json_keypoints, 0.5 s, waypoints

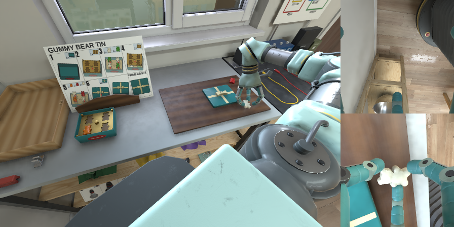R 222 -636 54, -41 -1 -91, -48 85 20, 37, tips 0 -28 146, 20 12 145, -24 15 146. L 223 429 169, 0 0 -100, 30 -95 0, 142, tips 0 82 147, 71 -41 147, -71 -41 147. Base. Head -37 50. Camera 84 -47 525, 51 -39 -77, -61 -80 0
{"right": {"points": [270.8, -634.8, 163.7, 235.8, -660.8, 48.3, 208.1, -611.9, 60.0], "thumb": [0.0, -28.2, 146.0], "index": [20.5, 11.7, 145.0], "middle": [-24.3, 14.8, 146.2]}, "left": {"points": [223.0, 429.4, 288.8, 247.1, 351.8, 169.0, 198.8, 506.5, 168.7], "thumb": [0.0, 82.0, 146.6], "index": [71.1, -41.1, 146.5], "middle": [-71.1, -41.1, 146.5]}, "base": [0.0, 0.0, 0.000], "head": [-0.652, 0.875]}

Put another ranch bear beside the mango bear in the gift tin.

{"right": {"points": [226.0, -607.2, 244.9, 188.4, -628.3, 130.9, 166.4, -593.0, 139.5], "thumb": [0.0, -25.0, 145.1], "index": [20.4, 11.5, 145.1], "middle": [-21.5, 10.9, 145.1]}, "left": {"points": [222.9, 429.6, 288.7, 247.0, 351.8, 169.0, 198.7, 506.6, 168.5]}}
